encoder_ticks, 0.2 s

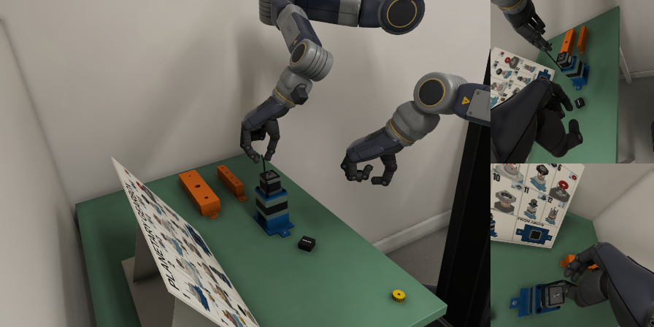R joints 38 95 -105 108 53 -84 108, 495 -178 196, 0 -1 -100, 86 -51 1, 10, tips 15 34 124, 23 59 126, 6 59 126, -10 40 66, -22 39 60. L joints 42 72 -101 123 50 -59 32, 359 17 170, 0 0 -100, -57 82 0, 7, tips 17 -32 106, 18 -63 108, 7 -43 74, -10 -40 66, -21 -39 59. Torso joints 635. Base. Camera 845 538 607, -35 -81 -47, -90 44 -9
2477,3131,849,3275,2655,1098,3273,10,15,34,124,23,59,126,6,59,126,-10,40,66,-22,39,60,2529,2868,902,3443,2622,1382,2409,7,17,-32,106,18,-63,108,7,-43,74,-10,-40,66,-21,-39,59,635,0,0,2048

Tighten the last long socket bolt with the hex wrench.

2560,3157,847,3317,2641,1252,3095,10,15,34,124,23,59,126,6,59,125,-10,40,66,-21,39,59,2529,2868,902,3443,2623,1382,2409,7,17,-32,106,18,-62,108,7,-43,74,-10,-40,66,-21,-39,58,635,0,0,2048
